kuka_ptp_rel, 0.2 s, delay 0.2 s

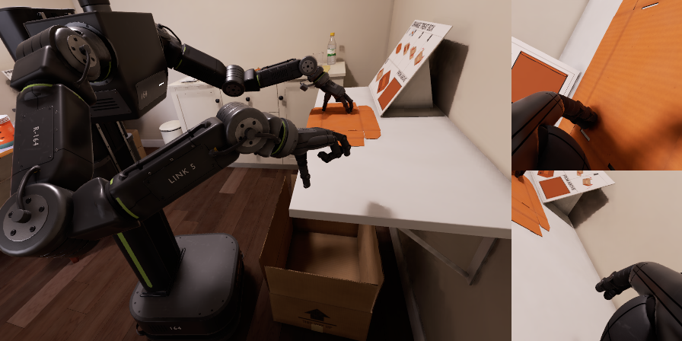R joints 13 52 -12 114 52 -48 -5, 544 -269 909, 39 7 -92, 79 49 37, 81, tips 13 -11 103, 20 89 104, 5 90 105, -9 34 55, -18 32 50. L joints 47 24 -25 61 40 -60 -27, 689 266 830, 14 17 -98, -86 51 -3, 81, tips 9 12 102, 19 -90 104, 5 -90 105, -9 -34 56, -18 -33 51. Torso joints 690. Base. Camera 461 -683 1169, -11 85 -52, 99 5 -13

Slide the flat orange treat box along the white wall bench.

L: PTP_REL {A1 -1.84, A2 -2.80, A3 -2.08, A4 5.15, A5 -5.10, A6 -2.52, A7 6.10}
L: GRIP(74.5)
L: SET_thumb({thumb_x 1.1, thumb_y -0.5, thumb_z 0.3})
